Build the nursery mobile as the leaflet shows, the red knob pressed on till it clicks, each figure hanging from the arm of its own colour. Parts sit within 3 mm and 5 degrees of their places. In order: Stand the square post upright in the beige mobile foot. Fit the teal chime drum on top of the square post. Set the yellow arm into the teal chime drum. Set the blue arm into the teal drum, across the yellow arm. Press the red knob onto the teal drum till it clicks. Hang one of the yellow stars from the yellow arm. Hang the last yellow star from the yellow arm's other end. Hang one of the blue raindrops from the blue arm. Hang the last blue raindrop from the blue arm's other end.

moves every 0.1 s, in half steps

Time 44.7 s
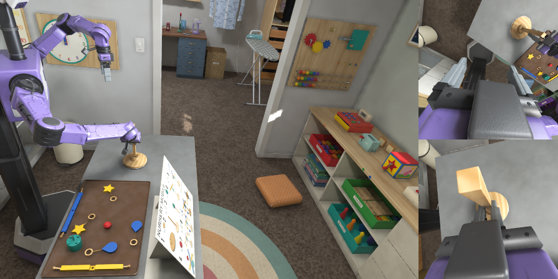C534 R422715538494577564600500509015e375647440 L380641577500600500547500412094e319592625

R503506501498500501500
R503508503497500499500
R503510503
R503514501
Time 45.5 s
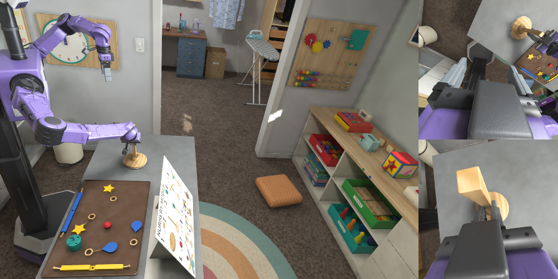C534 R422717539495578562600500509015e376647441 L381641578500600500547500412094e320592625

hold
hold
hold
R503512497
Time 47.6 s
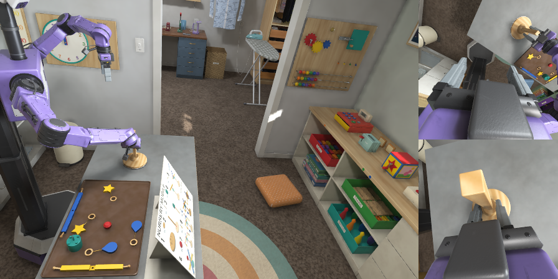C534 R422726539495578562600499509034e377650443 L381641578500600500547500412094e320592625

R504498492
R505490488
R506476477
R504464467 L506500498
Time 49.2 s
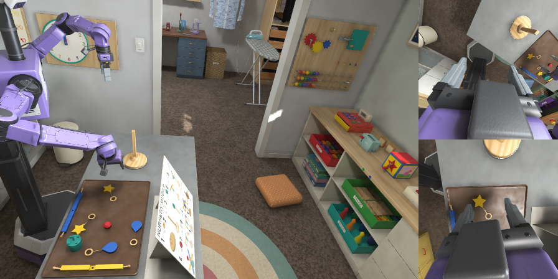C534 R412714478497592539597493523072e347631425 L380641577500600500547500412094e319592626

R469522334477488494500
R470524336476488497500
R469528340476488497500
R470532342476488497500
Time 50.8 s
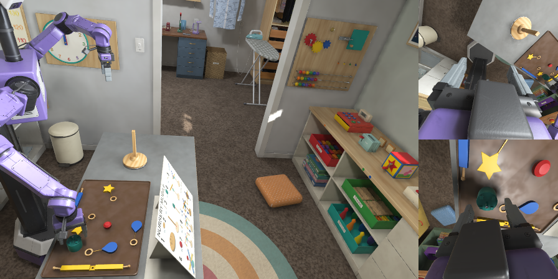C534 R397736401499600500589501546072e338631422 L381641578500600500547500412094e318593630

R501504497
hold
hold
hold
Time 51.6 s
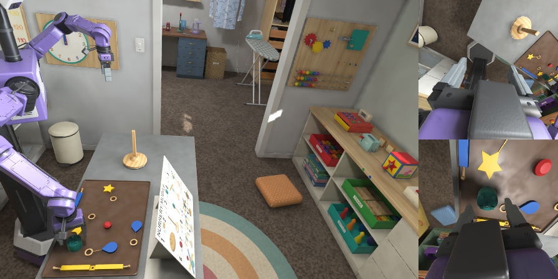C534 R397737401499600500589501545072e337631422 L381641578500600500547500412094e318593630

R499520503
R499536503
R499548503
R499556503
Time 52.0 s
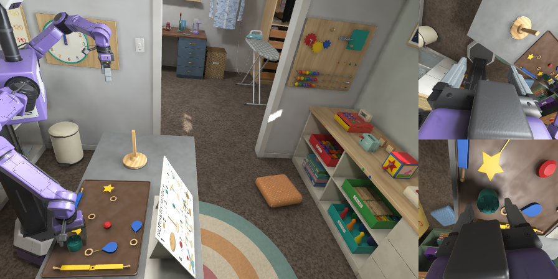C534 R396740401499600500589501545072e339632422 L381641578500600500547500412094e318593630

R501556502
R503546501
R502532499
hold
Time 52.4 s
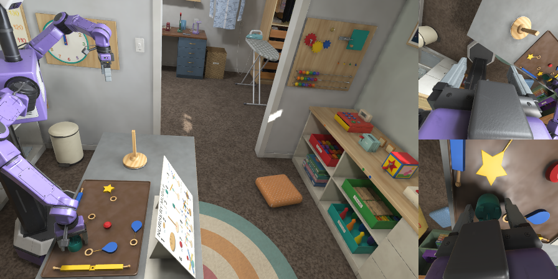C534 R396748401499600500589501546072e343635423 L381641578500600500547500412094e318593630

R502510499
hold
R503504501500500500460
R503504501500500500460
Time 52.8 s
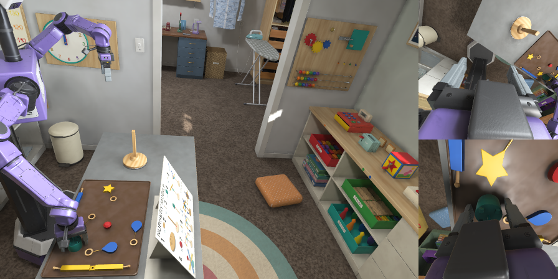C534 R396749401499600500589501545067e343636423 L381641578500600500547500412094e318593630

R503502501500500500460
R502502499500500500490
R502502499500500500490
R502502499500500500490
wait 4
R503494501
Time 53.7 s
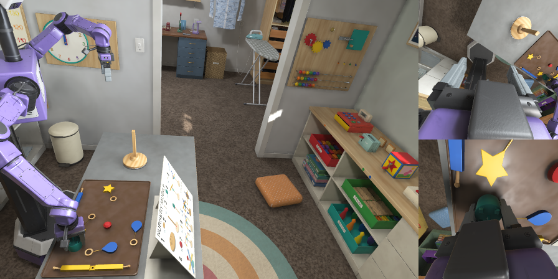C534 R396748401499600500589500545051e343636423 L381641578500600500547500412094e318593630

R502484499
R504466499
R504450499
R507434510501494502500
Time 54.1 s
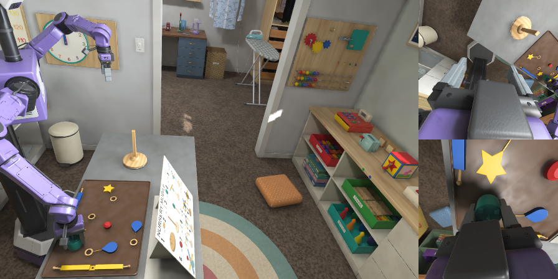C534 R396744401500600500589500545051e341634423 L381641578500600500547500412094e318593630

R509426529501486502500
R516422560501474502500
R522424590501466502500
R527428619501458502500
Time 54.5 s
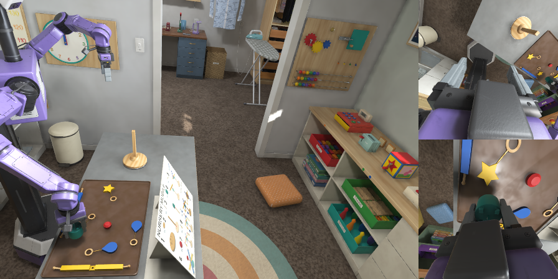C534 R398733408499600500584501554051e335629422 L381641578500600500547500412094e318593630

R529432642501452502500
R532438656500450500500
R531440662500450500500
R532444664500454500500
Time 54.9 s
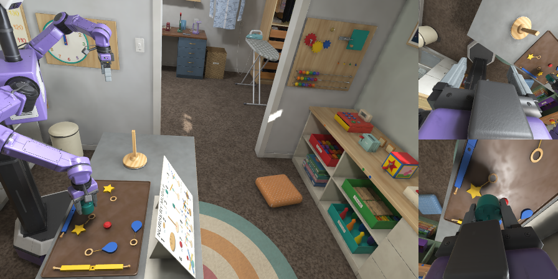C534 R402722430499600500568501574051e335625423 L381641578500600500547500412094e318592630

R532446664501456502500
R534446663501456502500
R534448663501456502500
R534448665500458500500
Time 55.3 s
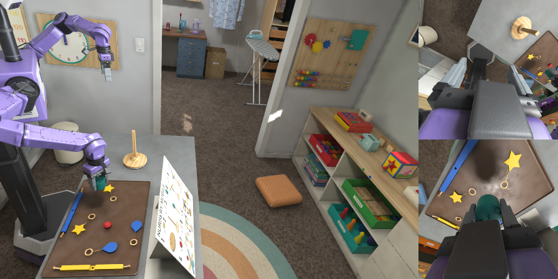C534 R407713455498600499548501588051e342627424 L381641578500600500547500412094e318592630

R533450666500458500500
R533448666500458500500
R533450666502458499500
R534448665502458499500
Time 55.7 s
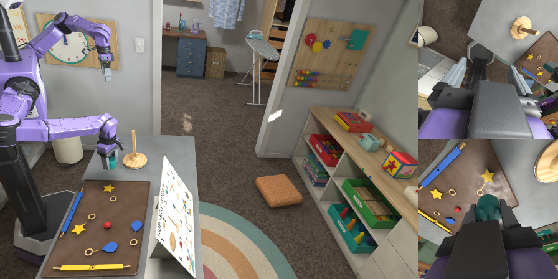C534 R412705480498600499528502596051e356633427 L381641578500600500547500412094e318592630

R534450665502458499500
R534450665500456500500
R535450667500454500500
R535448667500452500500e599546595
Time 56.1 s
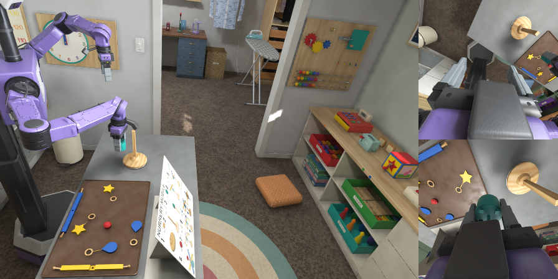C534 R416697506499600499505502600051e374642439 L381641578500600500547500412094e318592630

R534448665502450499500e591538606
R532452651502450499500e579522607
R529460633502452499500e564508599
R523468602502462499500e545500576
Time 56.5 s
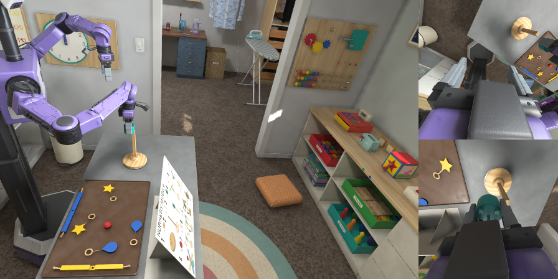C534 R421689531499600498478502598051e389648457 L381641579500600500547500412094e318592630

R518478570502470499500
R510488532
R506496505
hold
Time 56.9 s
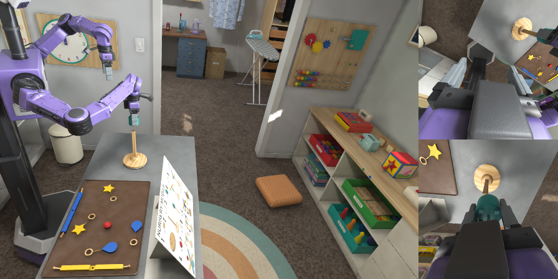C534 R423686543499600497466502594051e391648462 L381642581500600499547499412094e319592626

hold
hold
hold
hold
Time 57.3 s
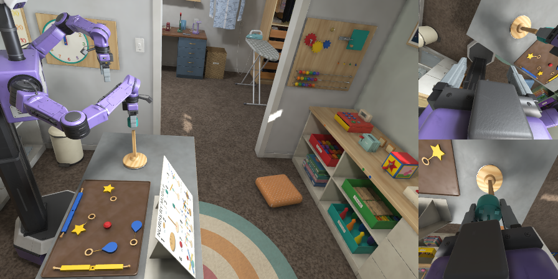C534 R423685538499600499466500594051e391649461 L380641575500600501547501412094e319592626

hold
hold
hold
hold
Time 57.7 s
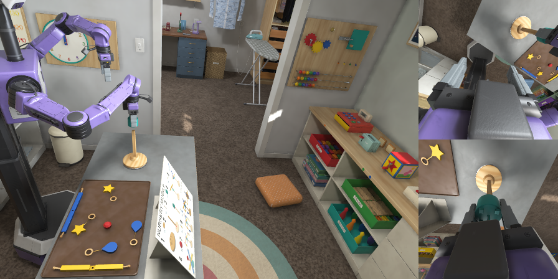C534 R423686540499600499466501594051e393649464 L381641578500600500547500412094e319592628

hold
hold
hold
R502504479
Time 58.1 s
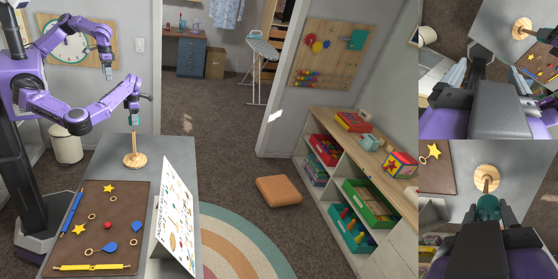C534 R423686542499600498466502594051e391649462 L381642581500600499547499412094e319592626

R502504474
R502504479
R502504487
R500504494
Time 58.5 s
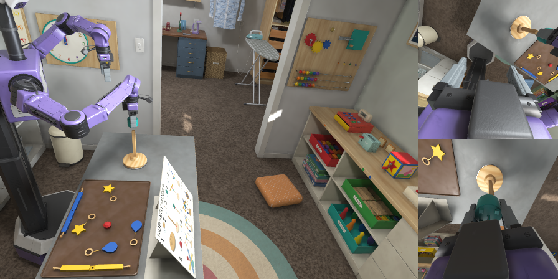C534 R423685537499600499466501594051e390648460 L380641576500600500547500412094e319592625

R502506499
hold
hold
hold
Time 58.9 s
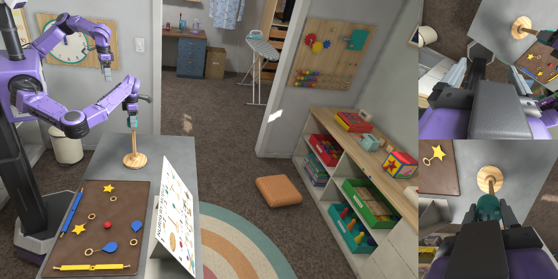C534 R423686538499600499466501594051e391648460 L381641578500600500547500412094e319592627

hold
hold
R503510489
R503516491
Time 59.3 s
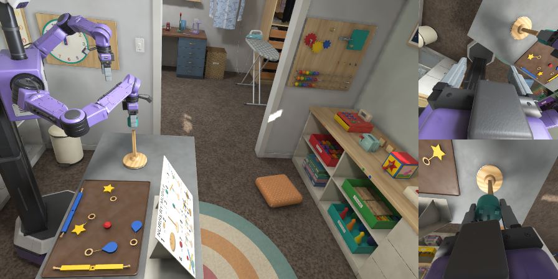C534 R423685538499600498466501594051e390648459 L380641578500600500547500412094e320592625

R504526499
R502532508
R502538512
R504540513
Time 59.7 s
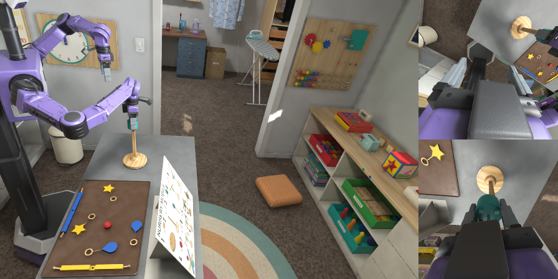C534 R423689538499600499466501594051e390649459 L380641577500600500547500412094e319592625

R504536511
R504530505502500499500
hold
hold
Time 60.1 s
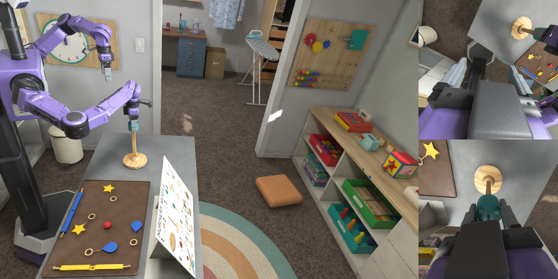C534 R423693540500600499466501594051e390651460 L381641579500600500547500412094e320592625

hold
hold
R503506501501500502500
hold
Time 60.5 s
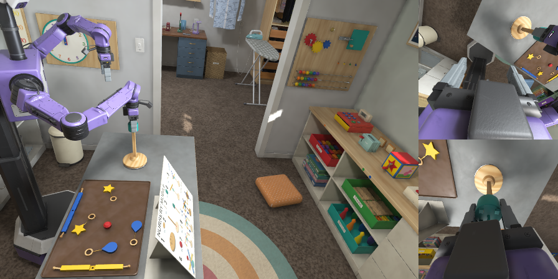C534 R423693539500600499466501594051e390651459 L381641578500600500547500412094e320592625

hold
hold
hold
hold
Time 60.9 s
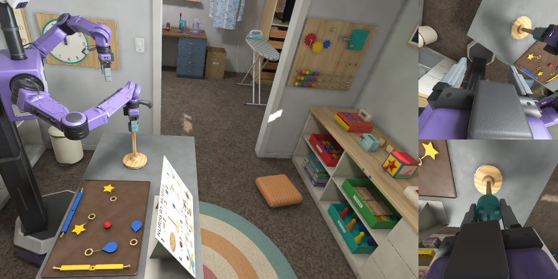C534 R423694540499600499466500594051e390651460 L381641578500600500547500412094e320592625

hold
R501504504
R502506506
R500506508
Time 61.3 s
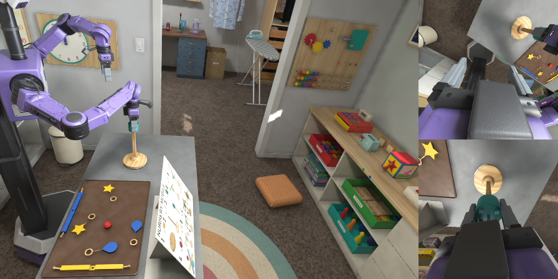C534 R423694540499600499466500594051e390651460 L381641578500600500547500412094e320592625

hold
hold
R502504499
hold
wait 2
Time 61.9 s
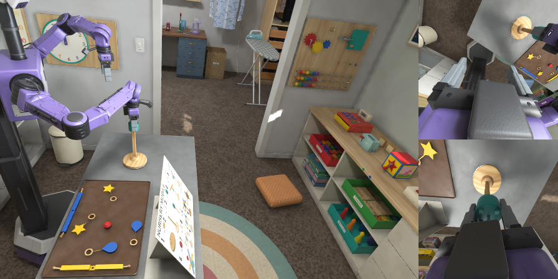C534 R423694541499600499466500594051e390651461 L381641578500600500547500412094e320592625

R501506496
R501508496
R501512496
R503514495
R503516495
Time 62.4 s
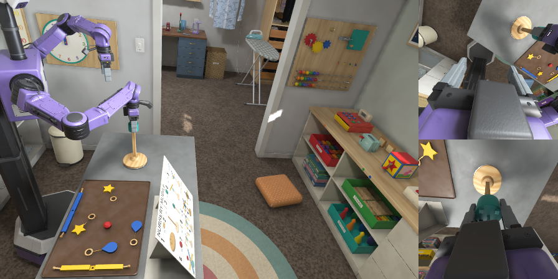C534 R423695541499600499466500594051e390651460 L381641578500600500547500412094e320592625

R503516497
R501514497e514506531
Re514506531
hold
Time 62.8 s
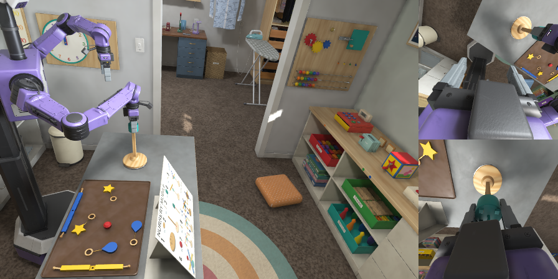C534 R423695540500600499466501594052e390652460 L380641578500600500547500412094e320592625

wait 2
R501508497
R501504497
R501500497
R504498499
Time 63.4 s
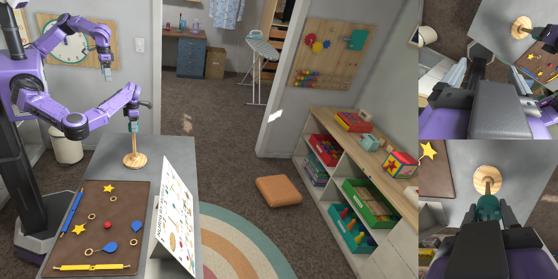C534 R423695540499600499466500594051e390652460 L381641578500600500547500412094e320592625

R504496499
hold
hold
R501504497
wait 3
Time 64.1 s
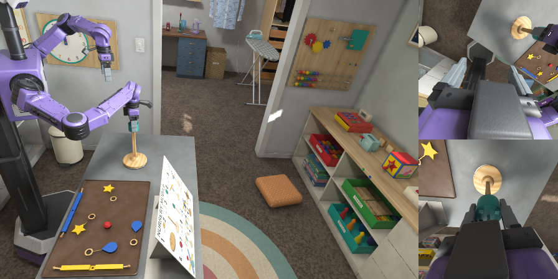C534 R423694540499600499466500594051e390652460 L381641578500600500547500412094e320592625

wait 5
R501506497
R499508496
R499510496
R499514496
R501516497
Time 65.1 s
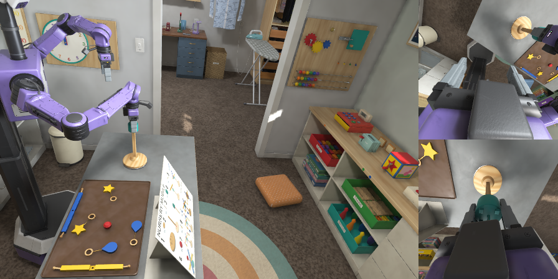C534 R423695540499600499466500594051e390652460 L381641578500600500547500412094e320592625

R501516497
R501514497
hold
hold
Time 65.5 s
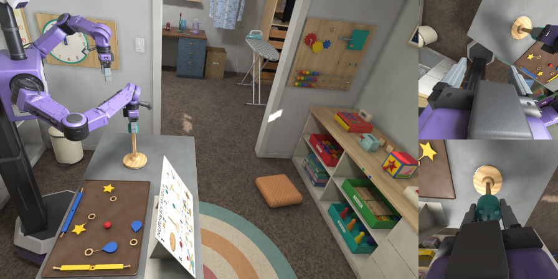C534 R423696540499600499466500594051e390652460 L381641578500600500547500412094e320592625

hold
hold
R501510497
R501516497
R501522497
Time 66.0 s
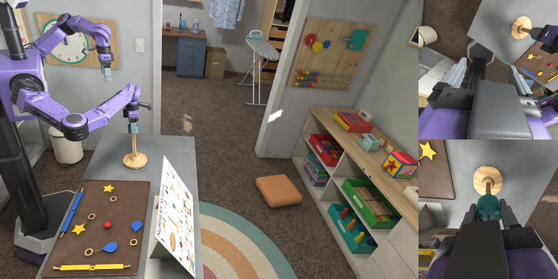C534 R422697540499600499466500594051e390653460 L381641578500600500547500412094e320592625

R502524499
R502522499
R502518499
hold
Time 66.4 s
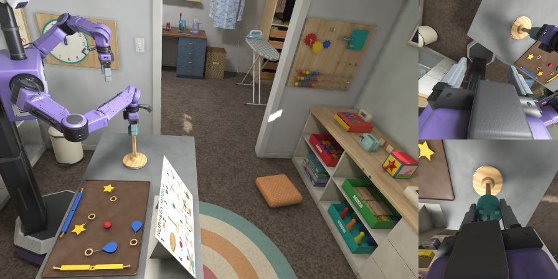C534 R422700540499600499466500594051e389653460 L381641578500600500547500412094e320592625

hold
hold
hold
R501506497500500500519
hold
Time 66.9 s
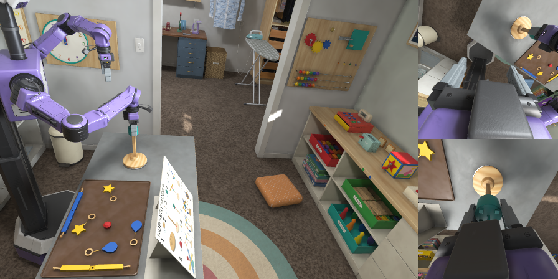C534 R422700540499600499466500594069e389654460 L381641578500600500547500412094e320592625

hold
hold
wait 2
R503494497
R503482495
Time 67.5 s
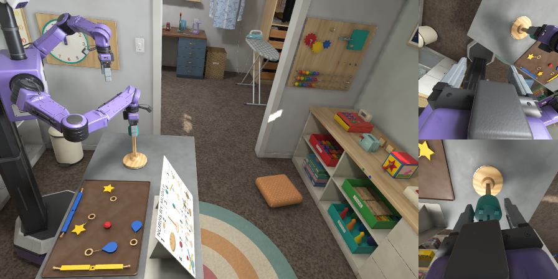C534 R422700540500600499466501594070e389653460 L381641578500600500547500412094e320592625

R502460493e517484526
R501440491e517480526
R503418491
R503402491
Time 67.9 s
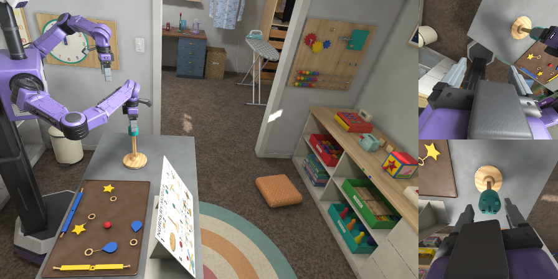C534 R422690539500600499466501594070e390651459 L381641578500600500547500412094e320591625

R502388493
R503378495
R501370497e529428546
R501366497e526422549 Le472496544
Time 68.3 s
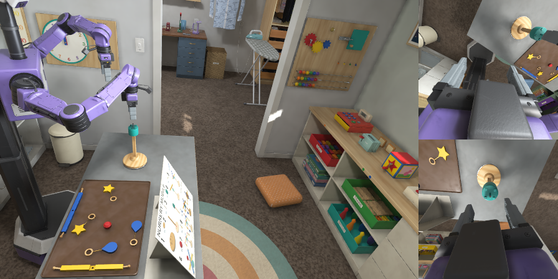C534 R423670539500600499466501594070e391642460 L381641578500600500547500412094e320591625

R502368499e522414552
R502378499e515402548
R503400497e509404543
R501426497e503414537
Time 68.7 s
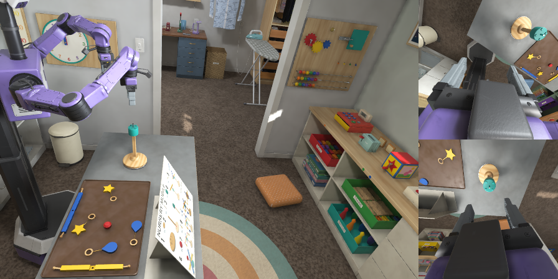C534 R422651539500600499466501594070e392631463 L381641578500600500547500412094e320591625

R503456497
hold
R504496499
hold
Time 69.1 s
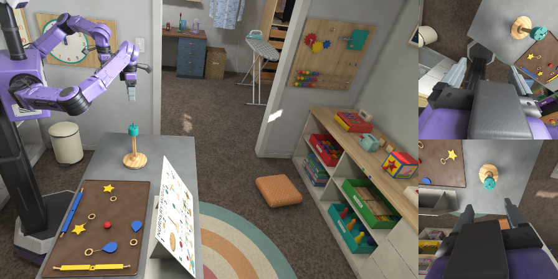C534 R423647538500600499466501594070e391626463 L381641578500600500547500412094e319591625

hold
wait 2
R502506499501502502500
R499512498499504504500
R495520497499510509500
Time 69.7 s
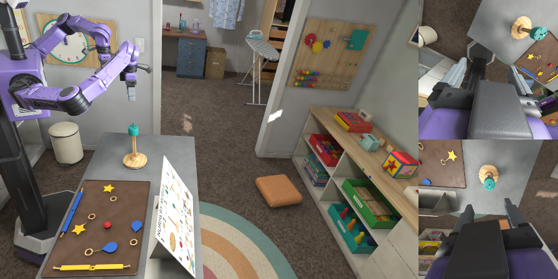C534 R422647539499600499467501594070e391626463 L381641578500600500547500412094e319591625

R490530495497516516500
R484540495496524520500
R479548492494532527500
R474556489491540532500e508480527
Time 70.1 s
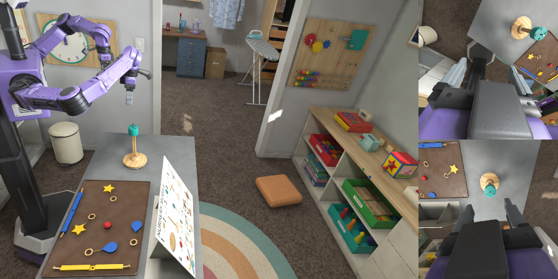C534 R419653538488599497479500598070e391626463 L381641578500600500547500412094e319591625

R469562487487548538500e506474525
R464568484483556541500e505474524
R461570483479566546500e505476522
R458572480476574549500e503480518
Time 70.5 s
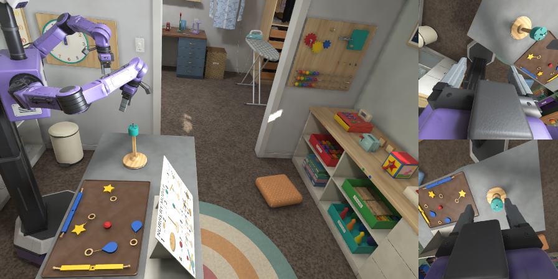C534 R413663536465594496509508599070e391624462 L381641578500600500547500412094e320591625

R459572475470582553500e503480516
R460570473463590556500e502482514
R464568471458598559500e502484512
R468566472451606563500e500486508
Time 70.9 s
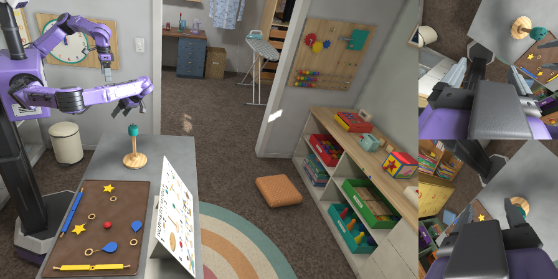C534 R407673532439579503547534581070e390623461 L381641578500600500547500412094e320591625

R478566471445612565500e497482505
R488564468439618567500e496484499
R501564464434622571500e495484497
R515566460431626574500e491486490
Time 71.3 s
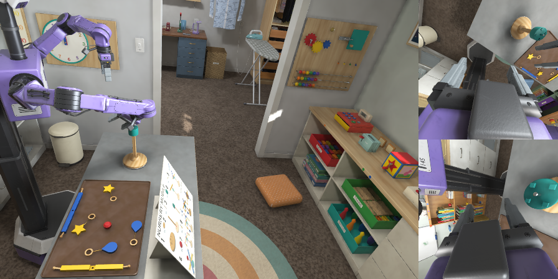C534 R404682527422557526563573527070e389623459 L381641578500600500547500412094e320591625

R531568451428630577500e487484485
R547574442424632580500e486486483
R561578427424634584500e483484480
R571584411426636586500e481482479
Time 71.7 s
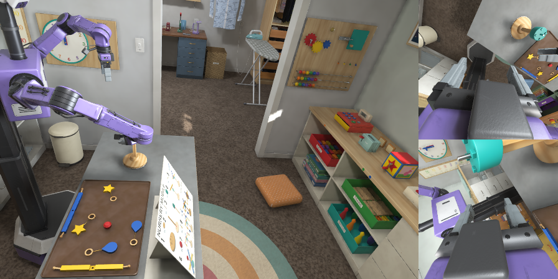C534 R410693519432543560521589460070e387623457 L381641578500600500547500412094e320591625

R581590391429638587500e477482474
R586594371433638588500e477482474
R585594348439640588500e475478472
R580594326445640586500e473474473
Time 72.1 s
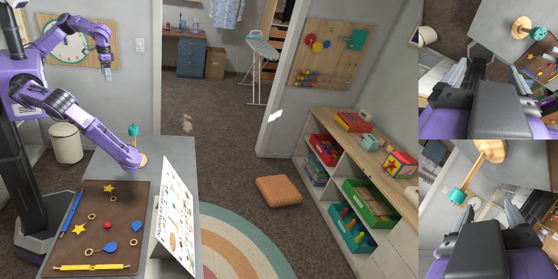C534 R421706499467545583445562445070e385624452 L381641578500600500547500412094e320591625

R572592306450640582500e471470473
R560586289457638576500
R546578276461634571500
R531568268468632564500
